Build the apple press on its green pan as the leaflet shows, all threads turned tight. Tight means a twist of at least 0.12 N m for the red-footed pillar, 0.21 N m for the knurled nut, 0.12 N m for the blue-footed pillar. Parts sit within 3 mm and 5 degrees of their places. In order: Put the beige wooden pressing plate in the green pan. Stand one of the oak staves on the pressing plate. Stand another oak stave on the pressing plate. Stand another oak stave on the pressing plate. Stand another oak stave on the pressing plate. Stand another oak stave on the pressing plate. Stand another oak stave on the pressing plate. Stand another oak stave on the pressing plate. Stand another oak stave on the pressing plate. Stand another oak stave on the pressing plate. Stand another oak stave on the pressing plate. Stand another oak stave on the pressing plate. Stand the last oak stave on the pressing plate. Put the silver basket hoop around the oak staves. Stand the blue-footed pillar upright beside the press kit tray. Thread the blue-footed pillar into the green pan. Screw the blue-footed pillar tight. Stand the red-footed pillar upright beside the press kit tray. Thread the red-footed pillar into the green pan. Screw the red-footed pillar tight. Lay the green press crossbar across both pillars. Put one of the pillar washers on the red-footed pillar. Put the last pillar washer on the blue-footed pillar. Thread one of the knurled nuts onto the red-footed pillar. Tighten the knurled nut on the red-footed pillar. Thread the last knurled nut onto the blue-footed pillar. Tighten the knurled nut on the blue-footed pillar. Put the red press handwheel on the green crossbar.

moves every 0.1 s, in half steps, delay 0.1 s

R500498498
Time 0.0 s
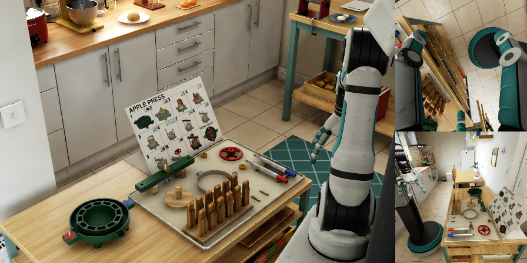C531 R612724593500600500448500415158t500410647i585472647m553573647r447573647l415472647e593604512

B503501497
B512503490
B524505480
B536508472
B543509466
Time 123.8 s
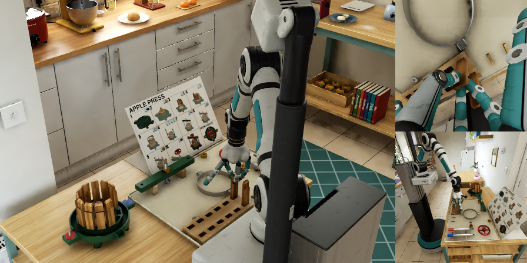C531 R535777634500600500571500430008t500488647i611464631m507510647r493509647l387463629e544637568

Rt500513492i493502506r507490493l507502506
R500490498i494502505m493490493r507490493l507502506
R500476498i494502505l506502505
R500456496i495502504l506502505
R498436496m494491494
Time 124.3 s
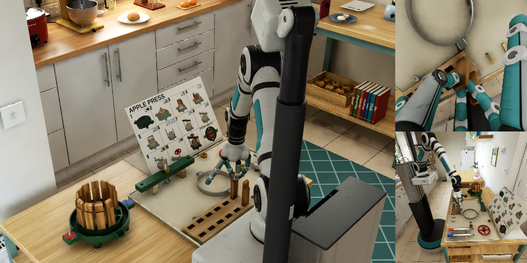C531 R535774634500600500571500430006t500489646i603466638m507510646r494509646l396466637e545635567

R481430490500496500500
R448436477500490500500
R415450464500486500500
R390462456498482500500
R378470451498480500500
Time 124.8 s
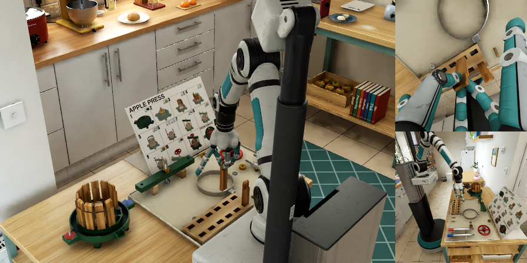C531 R522758628500600500577500436006t500489646i601467640m507510646r494509646l400467640e541627557

R374476448500480500500
R376482448500480502500
R376486450500480502500
R374490450500480502500i499500501r506489493
R374492450498480502500
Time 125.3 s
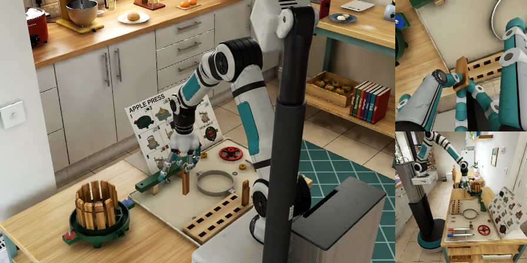C531 R487753615500600500588500452006t500489646i601467640m507510646r494509646l400467640e528624549

R374496450498480502500
R374500450500482502500
R376502450500484502500
R376506448500484502500
R384514453500486502500
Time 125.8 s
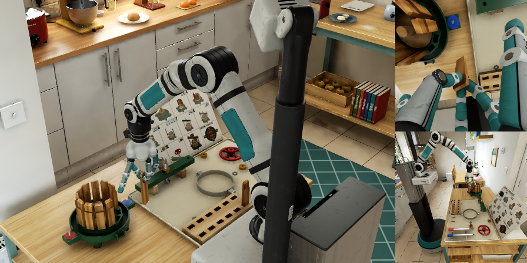C531 R452754602500600500595500467006t500489646i599468640m507510646r494509646l400467640e513629545

R397522458500488502500
R426528471500492502500
R463530485
R492524495
hold
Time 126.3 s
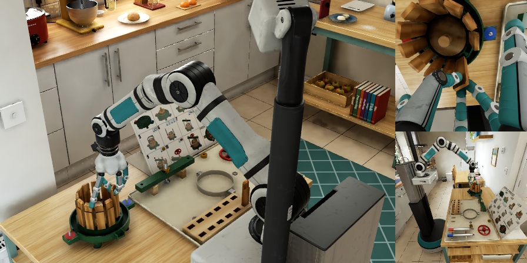C531 R432761594500600500597500475006t500489646i599468640m507510646r494509646l400467640e499639543

hold
hold
hold
hold
R506498503
hold
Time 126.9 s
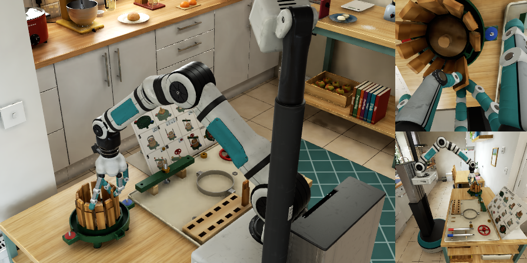C531 R432761594500600500597500475006t500489646i599468640m507510646r494509646l400467640e499639544

hold
hold
R502502502500496500500
R502508502500494500500
R502510500
R502512500
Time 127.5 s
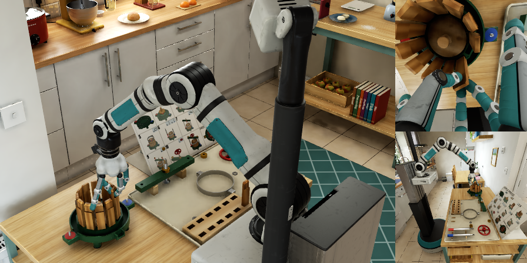C531 R432763594500600500597500477006t500489646i599468640m507510646r494509646l400467640e498640544

R502520500
R504528500
R504524500
R504514500
R504506498
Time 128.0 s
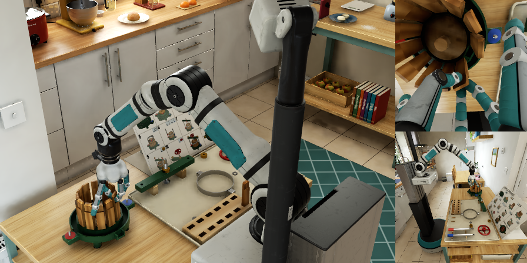C531 R432768594500600500597500477006t500489646i599468640m507510646r494509646l400467640e497643546

hold
R502500500
hold
Rt500509495m495493496r504491495
Rt500503498m498498498r501497498
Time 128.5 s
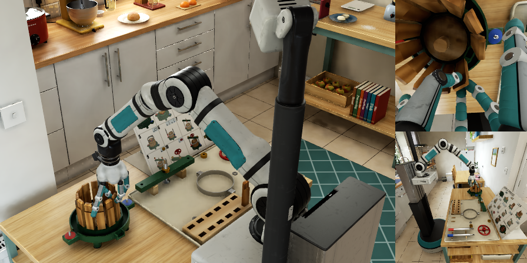C531 R432769594500600500597500477007t500489646i599468640m507510646r494509646l400467640e496644546

Rt500499500m501500500r500501500
Rm501501500r500501500
Rr500501500
Rt500500499m500501500r499501500
Rt500497500m502502500r498502500
Rt500493500i504499497m504505500r496505500l496499497
Ri507498495l493498495
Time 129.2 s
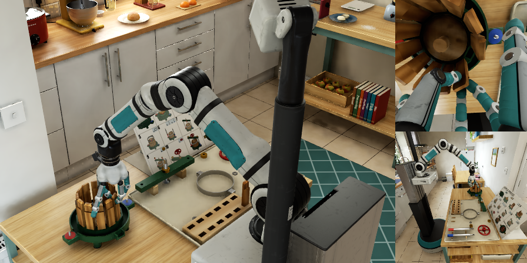C531 R432770594500600500597500477012t500487646i599468640m508512647r492511647l400467640e496644546

Rt500497500i507498494m502502500l491497492
R504494500i507498494r499501500l492497493
R504480500i507498494l493498494
R504462500i506498495l494498494
R514440501l497499497
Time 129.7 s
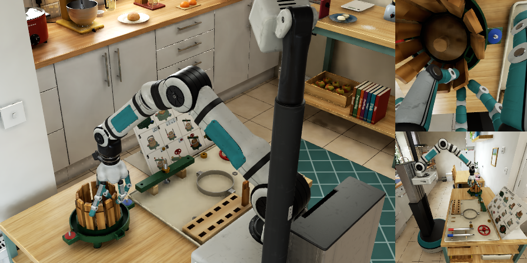C531 R432768594500600500597500477022t500481647i609465633m511515646r489515647l391465633e497643545

R530424507500502500500i502499498l498499498
R569428518500506500500
R604442530500510500500l497499497
R623458534498512500500
R629470534498512498500
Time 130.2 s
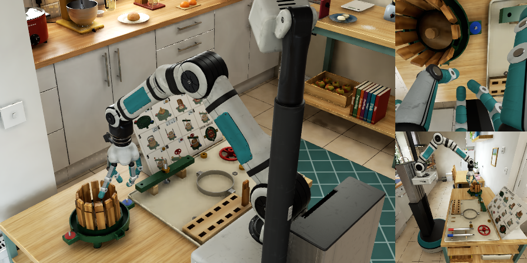C531 R445752598499600500596501473022t500481647i612463629m511515646r489515647l388464630e509630542

R633482534500514498500
R633490534500516498500
R635496537500518498500
R635500537500518498500
R633504534500518500500
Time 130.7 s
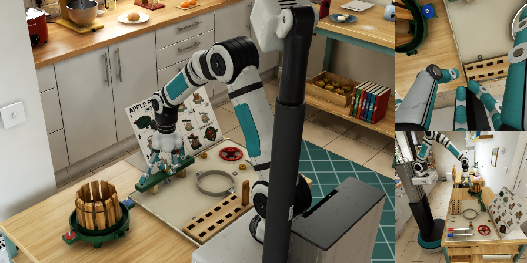C531 R480747607500600500592500460022t500481647i612463630m511515646r489515647l389464631e526621542

R631508534500520498500
R631514534500522498500
R631522534500522498500
R629532534500520498500
R625540534500520498500
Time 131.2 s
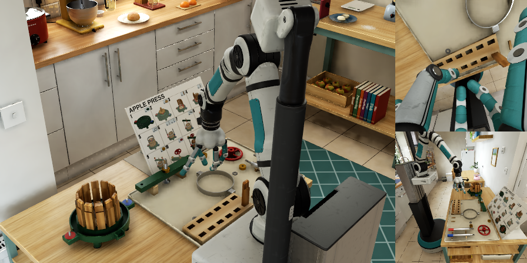C531 R516750617499600499582500443022t500481647i612463630m511515646r489515647l389464631e540619545

R618556531502520498500
R604572526502518498500
R569580516
R533580509500504498500
R510562501
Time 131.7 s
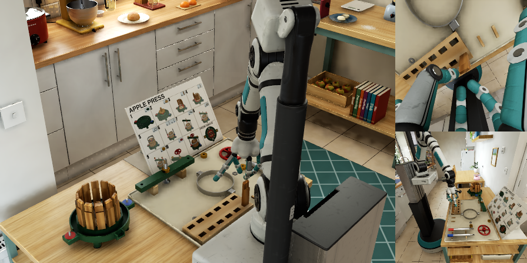C531 R544767624500600499572500431022t500481647i612463630m511515646r489515647l389464631e549627558

R500540498
R500518498502500500500
hold
hold
hold
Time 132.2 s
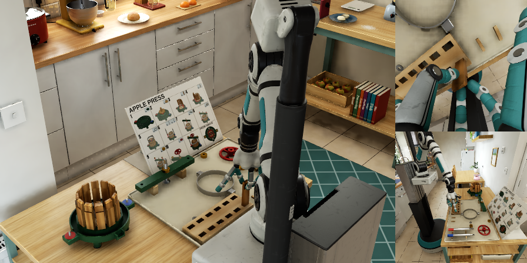C531 R545777625500600499572500431022t500481647i612463630m511515646r489515647l389464631e549632565

hold
hold
R498498496
hold
R498498496
hold
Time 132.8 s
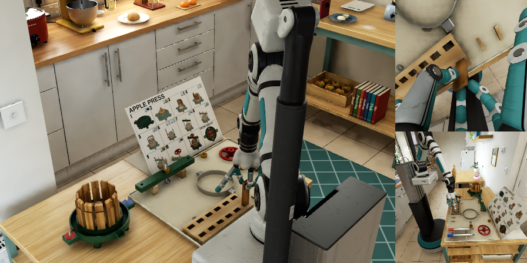C531 R545777624500600500572500431022t500481647i612463630m511515646r489515647l389464631e549632564

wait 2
Rt500503500m498498500r502497500
Rt500505500m497496500r503496500
Rt500505500r503496500
Rt500505500m497496500r503495500
Rt500505500m497496500r503495500
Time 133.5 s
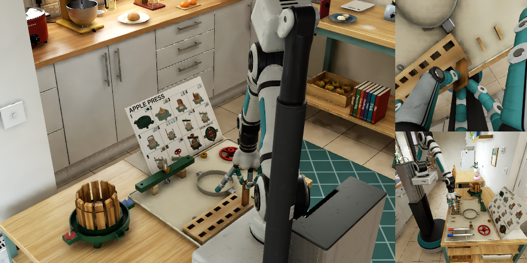C531 R545777624500600500572500431014t500486647i612463630m509512647r491512647l389464631e549632564

Rt500505500m497496500r503495500
Rt500501499m499499499r501498499
Rt500506496i499500501m497496497r504495496l499500499
Rt500511493i496501503m494492494r506491493l502501502
Rt500514492i493502506m493490493r508489492l505502505
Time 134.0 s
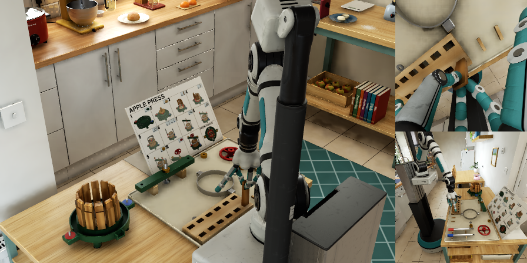C531 R545777624500600500572500431008t500488647i612463630m507510647r493510648l389464631e549632564

R500490498i494502505r507490493l507502506
R500474498i494502505l507502505
R500454498i494502505l506502504
R498434498i494502504r507489493l504501503
R477430492500492500500i495502504l506502504
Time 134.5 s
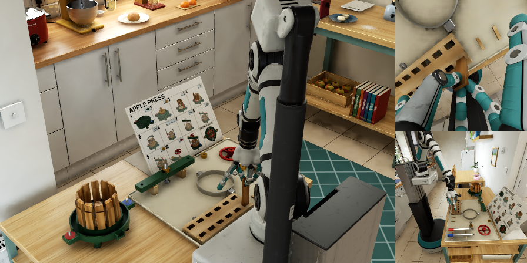C531 R545772624500600500572500431006t500489646i603466637m507509646r494509647l398467638e549629561

R439438484500482500500
R402452479500472500500i497501502l502501501
R378462475500464500500i500500499l502501501
R368472472498460500500
R364478471500458500500i499501501l503501502
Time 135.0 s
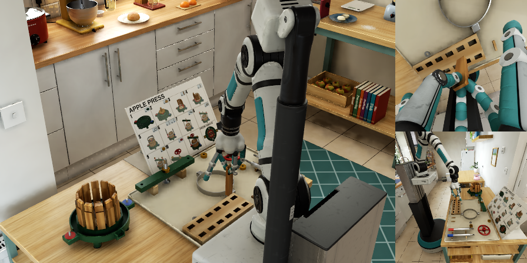C531 R526757621500600500584500446006t500489646i597468642m507509646r494509647l404469642e542622551

R364484471500458502500i494502503l503501502
R364486471500460502500
R364490471498462502500i498501501l501500500
R362494473498462502500i497501501
R362496473500464502500
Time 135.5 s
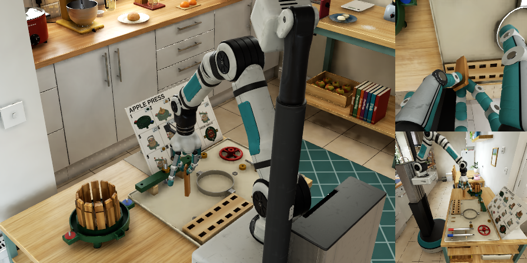C531 R488753613501600500598499481006t500489646i593470644m507509646r494509647l407470644e527623547

R364498473500464502500i496501502l502500501
R364502471500466502500
R364508471500468502500
R372514474500470502500
R388522478500474502500
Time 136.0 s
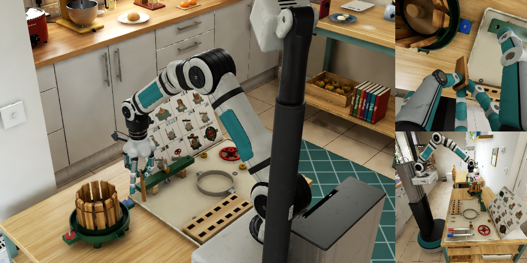C531 R450754606501600500599499514006t500489646i589471645m507509646r494509647l409470645e509633547

R419528484500482502500
R459532492500492502500
R488524499
R502510500
hold
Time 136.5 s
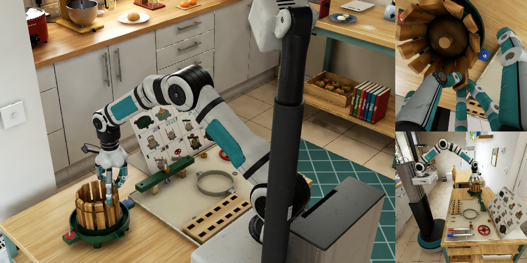C531 R431761602501600500596499527006t500489646i589471645m507509646r494509647l409470645e498644548

hold
hold
hold
R504498500500498500500
R506498503
Rm495490494r506488492
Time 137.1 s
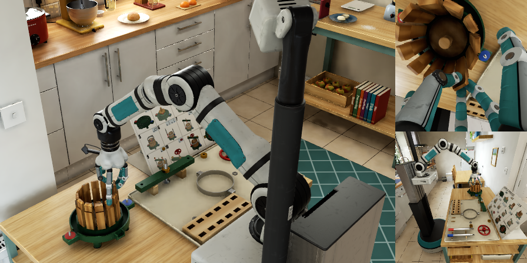C531 R431761602501600500596499528006t500489646i589471645m507509646r494509647l409470645e498644548

hold
hold
R504500500
R504504500
R504508498
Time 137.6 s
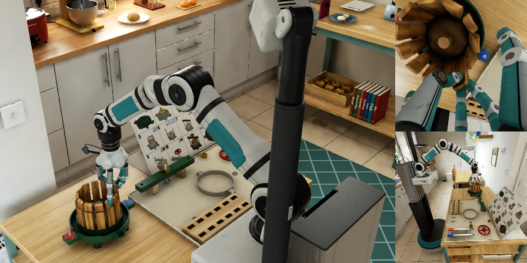C531 R432762603501600500596499528006t500489647i589471645m507509646r494509647l409470645e498644548

R502512498
R502520500
R502528500
R504526500
R504516500
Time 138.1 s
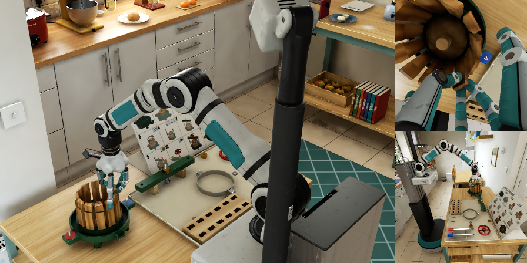C531 R432767603501600500596499528006t500489647i589471645m507509646r494509647l409470645e497646549

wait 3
Rt500510494m496493496r504491495
Rt500503498m499498498r501497498
Rt500499500m500501500r500501500
hold
Rm501500500r499500500
Rt500499500m501500500r499500500
Rt500497500m502502500r498502500
Rt500493499i508497496m504506499r495506499l493498496
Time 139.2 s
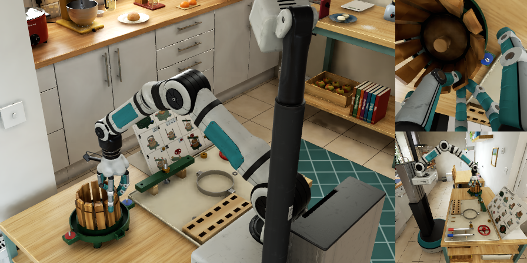C531 R432769603501600500596499528010t500487647i589471645m508511647r492510647l409470645e496647550

Ri513496492m503505500r496505499l487496492
Rt500497500i517494489m502503500l487496492
R504496500i515495489r499501500l488496491
R504482500i510497492l491497493
R504466500i506498495l494498494
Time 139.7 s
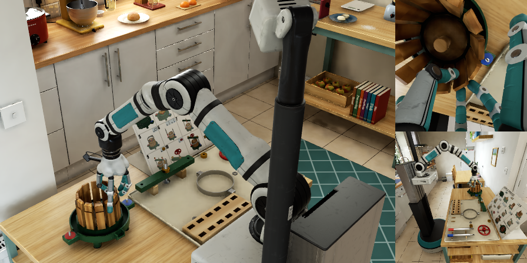C531 R432769603501600500596499528023t500481647i606465635m511515646r489515646l394465635e496647550

R508450503l493498494
R519444510l496499496
R547456530500502500500i501500499l496499496
R578476549500504500500l496499496
R599492563500504500500l496499496
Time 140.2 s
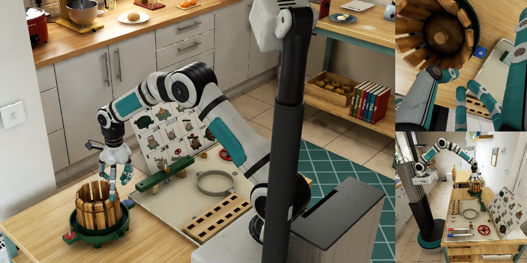C531 R436758606501600500596499527022t500481647i612463630m511515646r488515646l391464632e501641548

R608500570500504500500
R610508572500506500500
R610512570500506500500
R612516571500506500500
R610520570500506500500
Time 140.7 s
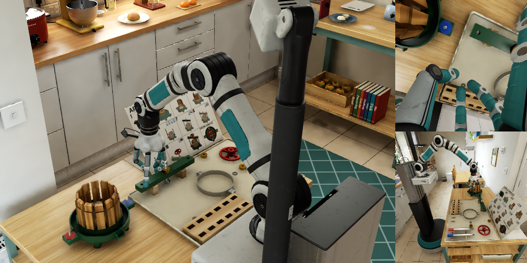C531 R464759624500600500597500523022t500481647i613463629m511515646r488515646l390464632e514638557

R610524570
R608528570502504500500
R608532568502506500500
R606536568500506498500
R602544566500504498500
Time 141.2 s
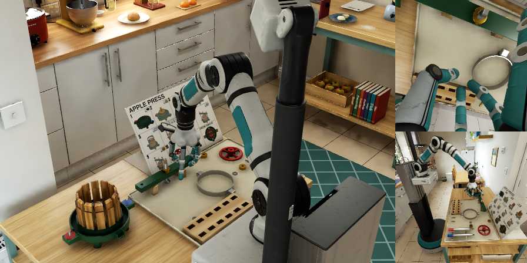C531 R493766643499600500598501518022t500481647i613463629m511515646r488515646l390464632e526643568

R597552563
R583562554502502500500
R567568540
R538558522
R513540507
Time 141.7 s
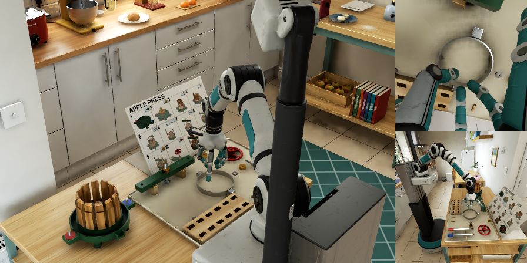C531 R517782659499600499599501516022t500481647i613463629m511515646r488515646l390464632e536657580

R502520498
hold
hold
hold
hold
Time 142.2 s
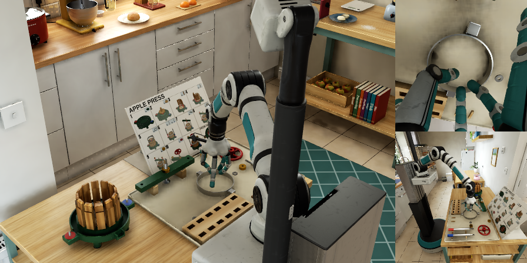C531 R519788660500600500599500516022t500481647i613463629m511515646r488515646l390464632e536661582

hold
R498496498
R496496496
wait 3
Rt500498501i499500501m501502501r499502501l499499498
Rt500482506i493502506m511515506r490515506l504501503
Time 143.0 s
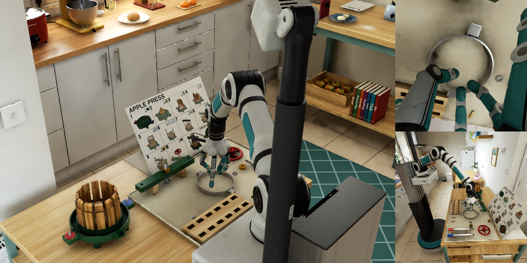C531 R519787660500600500599500516023t500481647i613463629m511515646r488515646l390464632e536661582

Rt500458507i484505512m525535507r475535507l513504509
Rt500444501i477508515m535548501r465548501l517506511
Rt500451494i480507511m531542494r469543494l514505507
Rt500470493i487504507l507503503
Rl504501500
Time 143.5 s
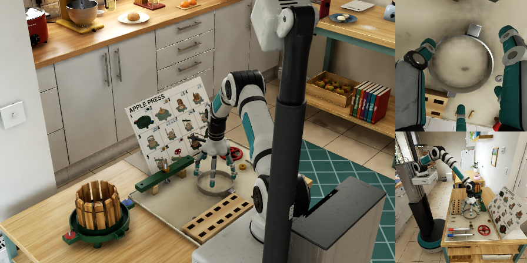C531 R519787660500600500599500516147t500418649i589471645m548565650r452566650l412472647e536661582

Rt500495498r497504498
hold
hold
R500510498m500501500
R502526496
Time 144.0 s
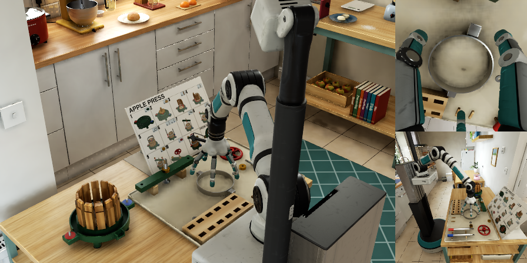C531 R519788660500600500599500516158t500410646i586472647m553572646r447572647l415472647e536661582

R502546496
R502558496500498500500
R500550496
R500532498
R500514498
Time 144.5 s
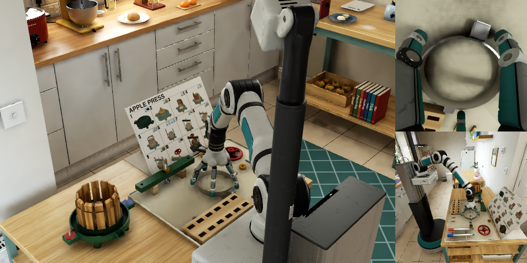C531 R519800660500600500599500517158t500410646i586472647m553573646r447572647l414472646e535669585

hold
hold
Rt500503500i498501499m499498500r501499500l502501500
Rt500506500i495502499m497496500r503496500l505502500
Rm497496500l505502500
Rt500504500i496501500m497496500r502497500l504501500
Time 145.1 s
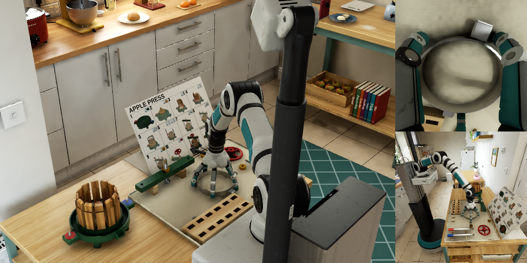C531 R519801660500600500599500517156t500414646i581474647m550570647r450570647l418474647e535671585

Rt500503500i495502500m497496500r502497500l504501500
Rt500503500i495502500m497496500r502497500l504501500
Rt500503500i495502500m498496500r502497500l504501500
Rt500503500i499500500m501500500r502497500l501500500
Rt500503500m501501500r500499500l499500500
Rt500502501i493502501m496495501r503496501l506502501
Rt500509502i482506502m489485502r509487502l517506502
Rt500516503i473509502m484478502r516478503l526509502
R500494496t500518502i472509502m483477502r517477502l528509502
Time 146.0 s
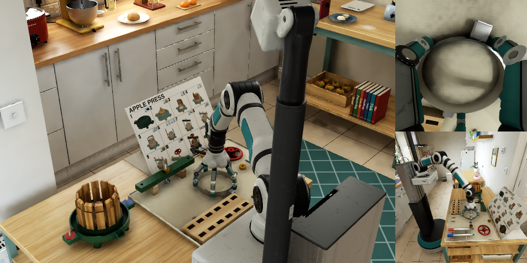C531 R519801660500600500599500517142t500421647i574476646m546564647r453564647l424475647e535671585

R500482496
R500466498
R498442496
R489422491
R460410474
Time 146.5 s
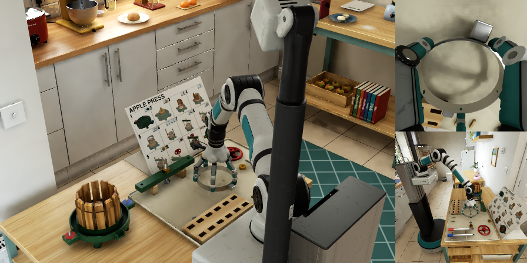C531 R518793659500600500599500517141t500422647i574476647m546563647r453564647l425475647e536665584

R432410458
R411420444
R401434439
R396444434
R394450434
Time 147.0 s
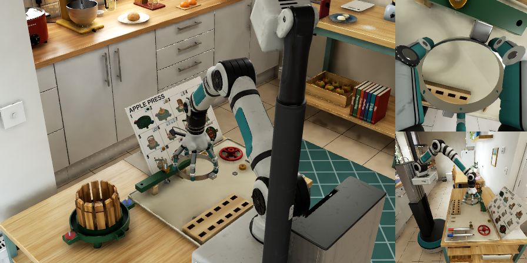C531 R497772647500600500599500517141t500422647i574476647m546563647r453564647l425475647e528648573

R394454432
R392458434
R392464432500498500500
R390466432
R392468432i472508501r517477502
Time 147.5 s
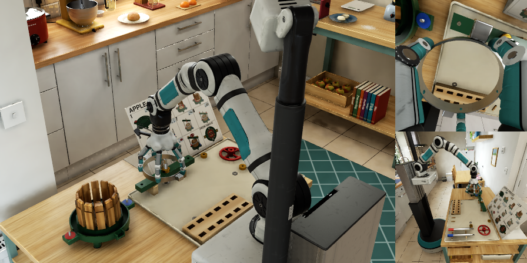C531 R467762629501600501598499517141t500422647i574476647m546563647r453564647l425475647e516640561

R390470434
R390476432
R390480432
R390484432
R392488434
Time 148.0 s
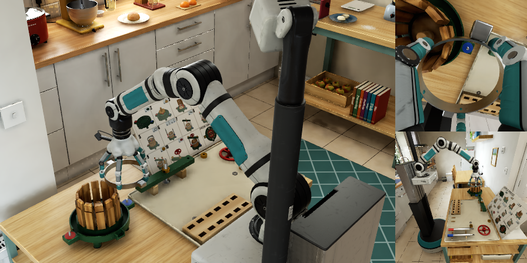C531 R437755611501600501598499517141t500422647i574476647m546563647r454564647l425475647e503641551

R403498441
R422510451500502502500
R455520470
R483522488
R500514500
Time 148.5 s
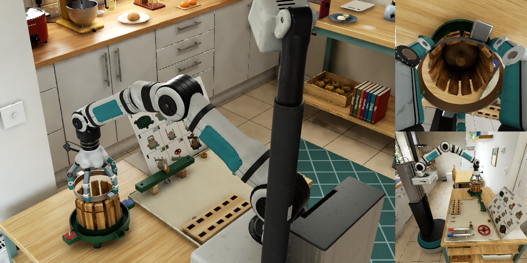C531 R416758598501600501599499516141t500421647i574476647m546563647r453564647l425475647e491649546

R504504500
hold
Rt500516502i472507501m483479502l528509502
hold
hold
R506496503
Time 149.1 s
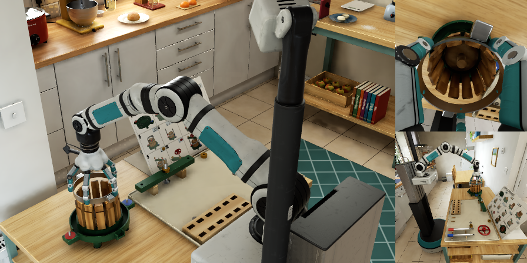C531 R416760598500600500599500517141t500421647i574476647m546563647r453564647l425475647e491650546

R508496503
hold
hold
hold
R502504500
R502510500
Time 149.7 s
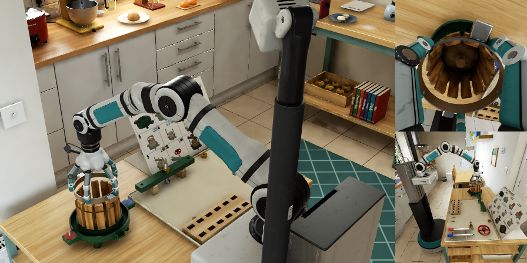C531 R416760598500600500599500516141t500421647i574476647m546563647r453564647l425475647e491650546

R502512500500502502500
R502512500
R504520500
R504530498
R504530498
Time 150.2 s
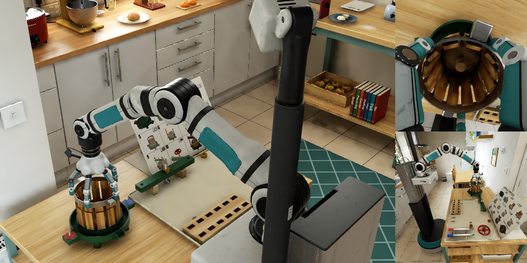C531 R416765598499600500599501516141t500421647i574476647m546563647r453564647l425475647e490652547

R504524500
R504512500
R504502500
hold
hold
